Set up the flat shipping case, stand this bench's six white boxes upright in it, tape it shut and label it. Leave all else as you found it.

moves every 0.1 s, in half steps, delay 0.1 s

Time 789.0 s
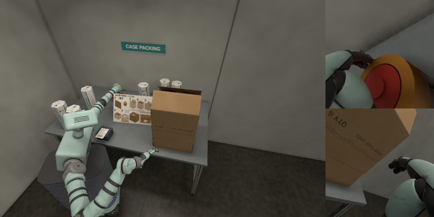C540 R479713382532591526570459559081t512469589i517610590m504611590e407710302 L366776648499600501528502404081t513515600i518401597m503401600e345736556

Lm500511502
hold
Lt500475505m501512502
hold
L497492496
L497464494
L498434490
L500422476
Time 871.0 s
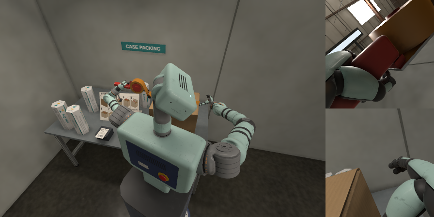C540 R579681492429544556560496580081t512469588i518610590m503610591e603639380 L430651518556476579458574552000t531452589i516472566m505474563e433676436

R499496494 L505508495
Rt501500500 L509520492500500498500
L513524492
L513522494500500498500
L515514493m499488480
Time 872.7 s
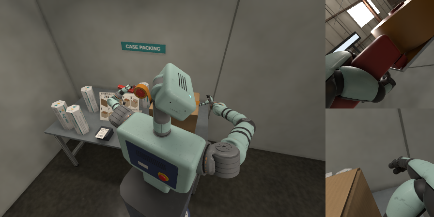C540 R579681491429544555560496580081t512469589i518610590m503610591e603639379 L437659516556476579457573553000t530453589i516472566m504473564e438680433

hold
hold
Rt501500500 L505494495
L507494495m501489478
Rt501500500 Lt499485491
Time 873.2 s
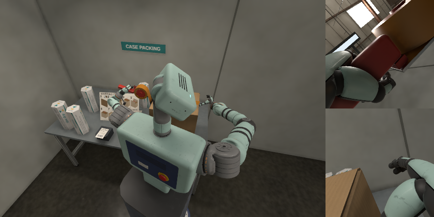C540 R579681491429544555560496580081t512468589i518610590m503610591e603639379 L438659516557476579457573553000t530453590i516472566m504473564e438680433

hold
Rt502500500
hold
L503496495
L505508495
Rt503500500 L506522497
L506528497
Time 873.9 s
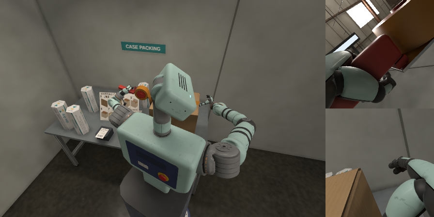C540 R579681491429544555560496580081t512469589i518610590m503610591e603639379 L438662515557476579457572554000t530453590i516472566m505473564e438680433

L506530497
L506530497
L507530495
Rt503500501 L507530495m501489477
L500524498497498496500i502491476
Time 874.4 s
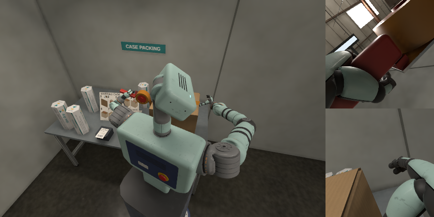C540 R579681491429544555560496580081t512469589i518610590m503610591e603639379 L439672515556475579457572554000t530453590i516472566m505473564e436680433

L470498504499498504500
L443470509501500514500t498485492e449448530
L450444507502500522500m500489477e468458526
L476428502503500526500
L493420497505498528500
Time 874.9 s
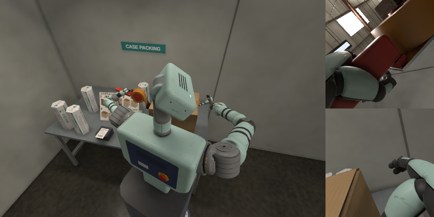C540 R578681492429544556560496580081t514469589i518610590m503610591e603640380 L430664518560483578445562556000t531453590i516472566m505473563e428672438

Rt501500500 L501418496505498528500
L501418496505500528500t497485491
Rt499500500 L499418494505500529500
L497418494505500529500
L497424496507502525500
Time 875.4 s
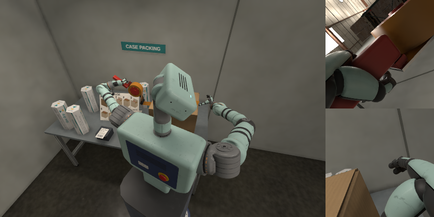C540 R579681492429544556560496580081t514469589i518610590m503610591e603640380 L429643517562497578429539558000t531453590i516472566m505473563e424667440

L499452496505502513500
L501480494501500504500i501491476
hold
hold
L501496496
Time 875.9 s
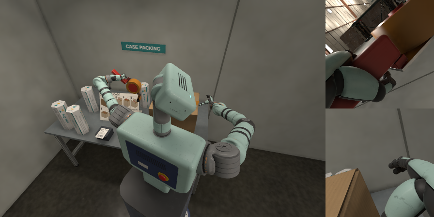C540 R579682492429544556560496580081t514469589i518610590m503610591e603640380 L429637517563500578426532559000t530453590i516472566m505473563e422664441

Lt498485491
L501502496496500491500
L501516496494500479500
L501526496493500471500
L501530496492500467500
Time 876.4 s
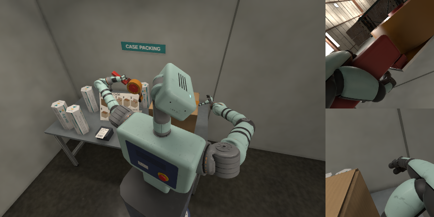C540 R579681492430544556560496580081t514469589i518610590m503610591e603640380 L429641517562494578431544558000t531453590i516472566m505473563e425667440

L502530498494498467500e530522496
L501530496494498469500e530518498
L501530496492500469500e524518496
L501528496492500467500e521516494
L503528495492500467500
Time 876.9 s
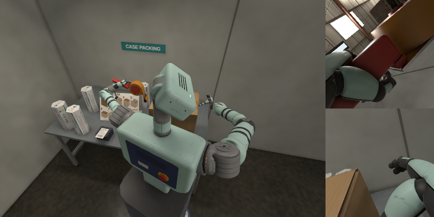C540 R579682492429544556560496580081t514469589i518610590m503610591e603640380 L429651518558480579448565555000t531453590i516472566m505473563e431673438

L503526495492500469500
L509522494494498477500
L521510494497498484500
L523500492499500492500
hold
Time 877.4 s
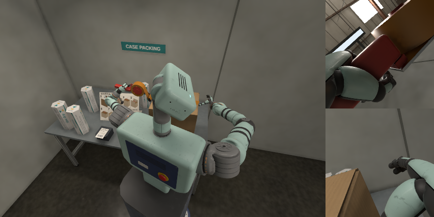C540 R579682492429544556560496580081t514469589i518610590m503610591e603640380 L432656517554473580460575552000t531453590i516472566m505473563e438677436

L503494495
hold
hold
L507494495
L515494493
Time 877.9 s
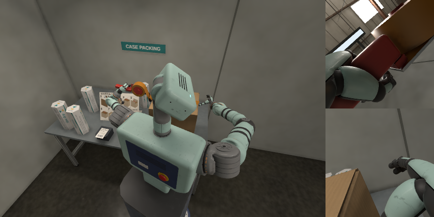C540 R579681492430544556560496580081t514469589i518610590m503610591e603640380 L433656517554473580460575552000t531453590i516472566m505473563e439677436

L519494492499500496500
L519494492
Rt499500500 L511494494
hold
Rt499500500
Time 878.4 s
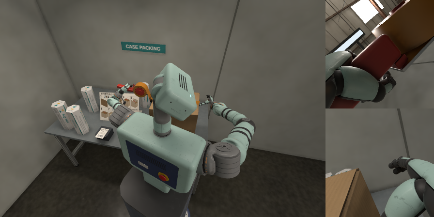C540 R579681492429544556560496580081t512469589i518610590m503610591e603639380 L436656516554473580460575553000t530453590i516472566m504473564e441679435

Rt499500500
Rt500500499 L503492495
L503486495
Rt500500499 L504480497
L504476497
Rt501500500 L503478495
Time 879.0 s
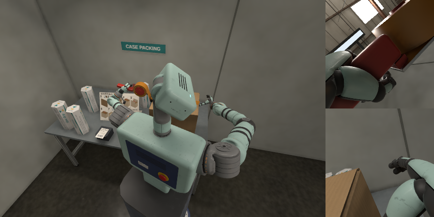C540 R579681492429544556560496580081t512469589i518610590m503610591e603639380 L436654516554473580460575553000t530453590i516472566m504473564e442678435

L503484495t498485490m501489477
L503490495
Rt501499500
Rt502499500
L501496496
L503506495t498486492
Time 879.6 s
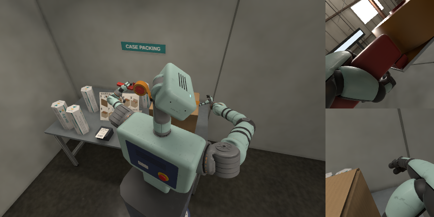C540 R579681492429544556560496580081t513469589i518610590m503610591e603639380 L436652516554473580460575553000t530452589i516472566m505473564e442678435

L503516495
L503520495
L504522497
L504522497
L499520496
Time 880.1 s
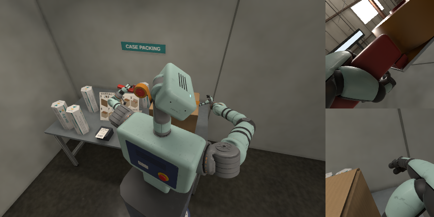C540 R579681492429544555560496580081t512469589i518610590m503610591e603639380 L436659516554473579460575553000t530452589i516472566m505473564e441679435

Rt502500500 L474508501498498498500t498486492m500489477
L450490507498498502500
L460468505500498512500
L482450499502498522500
L495440497503498528500
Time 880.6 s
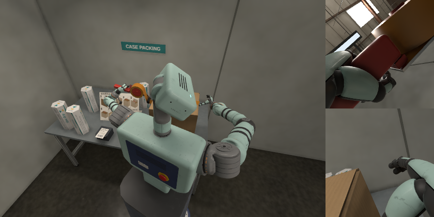C540 R578681492429544556560495580081t514469589i518610590m503610591e603639380 L429656518556477580452569554000t530452589i516472566m504473563e432674437

L501436496505500529500
Rt500501500 L501438496505500528500
L499440496505498528500
Rt499500500 L499440496505500528500e485470517
L499444494505500526500
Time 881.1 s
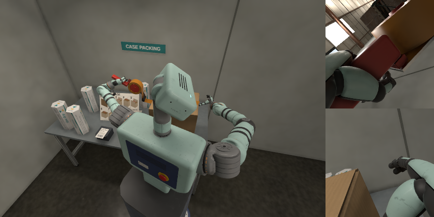C540 R579681492429544556560496580081t514469589i518610590m503610591e603640380 L429640518560490579434549557000t530452589i516472566m504473563e427668440

L499462494503500514500m501489477
L501482496501500504500
hold
hold
hold
R528494474
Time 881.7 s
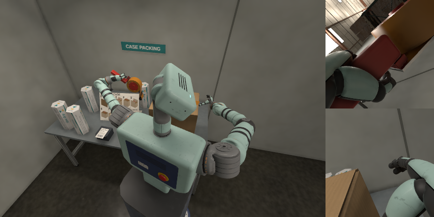C540 R579682492429544556560496580081t513469589i518610590m503610591e603640380 L428636518561493579430543557000t531452589i516472566m505473563e425665441

R553492456
R534494445
R509490441498498500500
R505484438500498500500 L501494494
R503482430 Lm500489477
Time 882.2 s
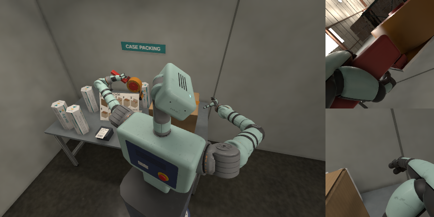C540 R586680481429544555560496580081t513469589i518610590m503610591e613648364 L428636518561493579430543557000t531452589i516472566m505473563e425665441

R502482414
R499484421502500500500
R500490457
L501494496498500498500
hold
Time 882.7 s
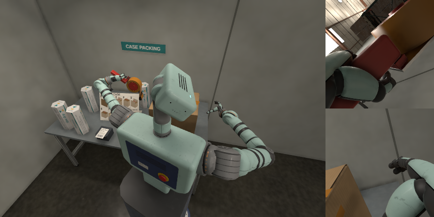C540 R587677465430545556560495579081t513469589i518610590m503610591e617656350 L428636517561493579430543557000t531452589i516472566m504473563e425665441

R500498498
hold
hold
hold
R503498493500500502500
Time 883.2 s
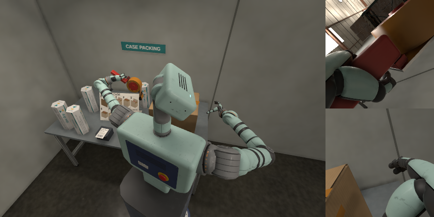C540 R587678466430544556560495580081t513469589i518610590m503610591e618656350 L428636518561493579430543557000t531452589i516472566m504473563e425665441

R501498496
Lm501489477
hold
hold
hold
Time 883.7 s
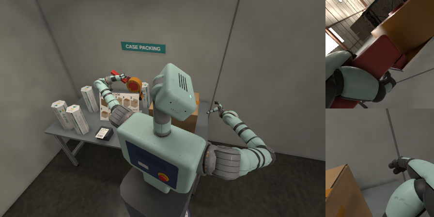C540 R587678466429544556560496580081t513469589i518610590m503610591e618656350 L428637518561493579430543557000t531452589i516472566m505473563e425665441

R489482494 L532462488502500510500
R479468494 L563430480504500522500
R475464495 L575418478505500526500
R475464497 L575418478505502526500
R473464497 L573418476505502526500e517472523
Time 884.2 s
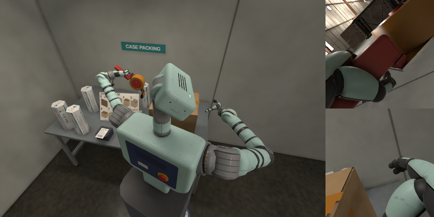C540 R582672465430544556560496580081t513469589i518610590m503610591e616658350 L441623515561501579424529558000t531452589i516472566m505473563e429664444

R471466497 L571420477505500526500m500489477e517464527
R469466498 L573422478505502526500e513460526
R467470500 L575426478505502526500e511456526
R460478505 L579432475504500524500e517456525
R450486513 L585438474504500522500t498486493e523456524
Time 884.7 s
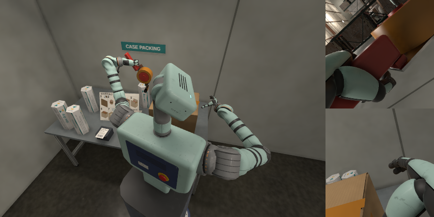C540 R574664466429544556560496580081t513469589i518610590m503610591e614659354 L461604510559512579420506559000t531452589i516472566m504473563e433653451

R439496522500498500500 L591446475504502520500e529458523
R432504527 L595454476503502518500e535460522
R428508530 L597458476503502518500e541460521
R428508530 L597460474503500518500e544456520
R426508530 L597460474503500518500e546454518
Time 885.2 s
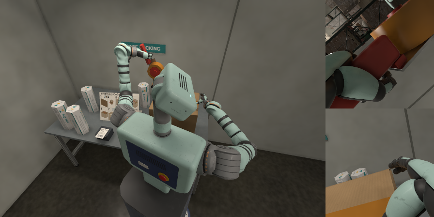C540 R556665474429544555559496580081t513469589i518610590m503610591e601665366 L487592505556520580420487559000t531453590i516472566m504473563e443642457

R426508530 L597460474503502518500t497486491e550444517
R428510528 L593462473503502518500e553448512
R433510525 L585466474503500514500e552452509
R450518517 L569476479502500510500e545466504
R467526508 L554484484499500506500t498486492m501489478e541478501
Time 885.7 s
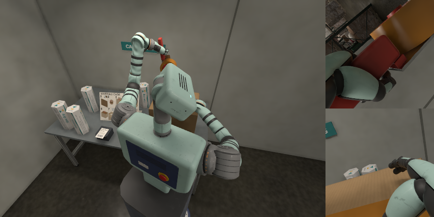C540 R536669483429544555559496580081t513469589i518610590m503610591e586668376 L511584499553526581424473559000t531452589i516472566m504474563e455630459

R474532501 L544490486e535486500
R478530500 L542496486
R487516498 L562508482
Rm497497502 L585522478
R500506498 L598530478m500489478e566526484
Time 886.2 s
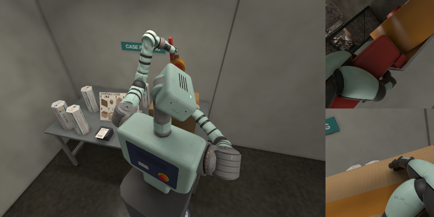C540 R531675484429544555560495580081t516468588i518610590m507614588e581671376 L526585496552527581424471559000t531452589i516472566m505474563e466630458

Rt496501501m496495504 L598530480500500498500e568522481
Rt495501501m495494504 L598528478e565520478
Rt494501501m495494504 L595530476e563516476
Rm494493504 L595528476e558510475
Rt493501500m493492504 L595528476e554508474
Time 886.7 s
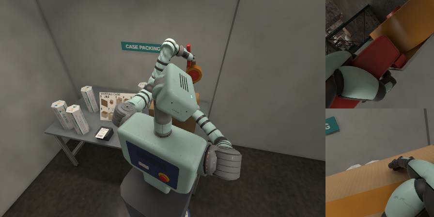C540 R531675484429544555560495580081t516468589i518610590m508614589e581671376 L554594490552527581424472558000t531452589i516472566m505474563e484635452

Rt492501501m493492505 L595528476500500498500e554506472
Rt492501500m492491505 L593530477
Rt491501500m492490505 L590536479e533494482
Rt491501500m491490505 L582542481500500500500e517490491
Rt491501501 L563558486501502506500e511496494
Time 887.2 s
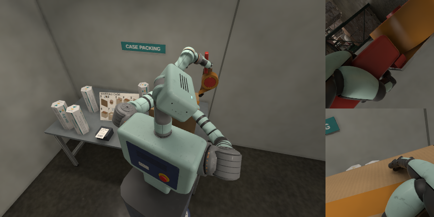C540 R531675484429544555560495580081t515468588i518610590m507613589e581671376 L581604485552527581424472558000t531452589i516472566m505474563e494635446

Rm491489506 L547576489500502510500e505508495
Rt491502501m490489506 L537588491500500512500e500512498
Rt490502501m490488506 L531594494501500516500e501512496
Rt490502500 L528596495501502516500e503510495
Rm489487505 L524590496501502516500e505506495
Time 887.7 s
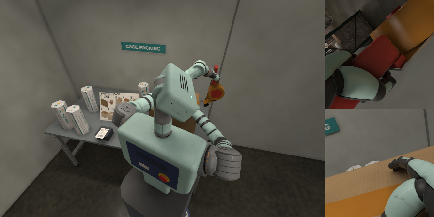C540 R531675484429544556560495580081t514468589i518610590m506613590e581671376 L594628482549531582428462557000t531452589i516472566m505474563e495638445

L512554498500500510500e506500497
Rt490502500m489486505 L502516498
Rm489486506 L496498499
Rm489486506
Rm489485506
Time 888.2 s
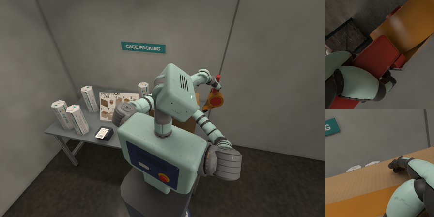C540 R531674484430544556560494580081t513469588i518610590m505612590e581671376 L596638481547532582430457557000t531452589i516472566m505474563e496638445

hold
hold
Rt491502501m489484506 L492498501500498510500i501491476
L486498503502496520500
L482498501501496518500
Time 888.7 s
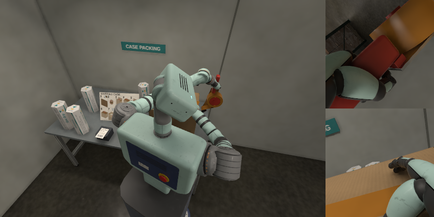C540 R531674484430544556560494580081t513469588i518610590m504612590e581671376 L595638481543535583433451556000t531452589i516472566m505474563e496636444

Rm489484506 L482500501501498514500
Rt491502501m489483506 L482500503501500514500
L483500505501500514500m500488479
L486498503t497487492
Rt491502501
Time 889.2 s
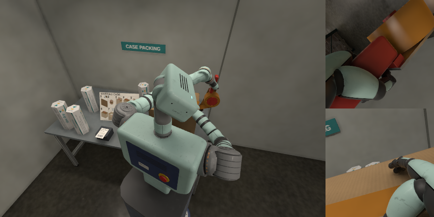C540 R531674484430544556560494580081t513469589i518610590m504611590e581671376 L592639482539538584438444554000t532451588i516472566m505474563e496635445

Rm489483506 Lt496487492
Lm499488479
Rt491502501 L494498503499500506500
L494498503502500510500
L494496501503500514500
hold
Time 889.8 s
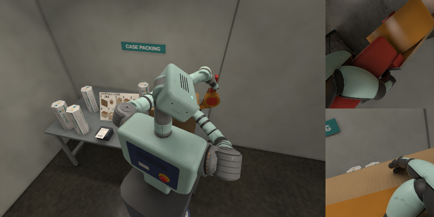C540 R531674484430544556560493580081t513469589i518610590m504611591e581671376 L592639482537538584439442554000t532450588i516472566m504474563e497633445

hold
Rm489484506
Lm500488480
L492494501
L492482501t497487492
L492468501499502508500i500491476
L492462499
